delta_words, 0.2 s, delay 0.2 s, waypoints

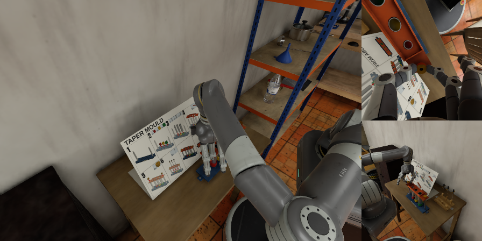R 104 634 477, 7 100 -2, 21 -4 -98, 20, tips 0 -24 175, 30 95 176, 0 20 178, -30 95 176. Base. Camera 822, -1 69 72, 100 1 0

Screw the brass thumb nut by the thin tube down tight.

R up 2 tipnear 1 ccw 20 tipright 1 open 10t500494500i500504498m500506500r500504498 B500500500
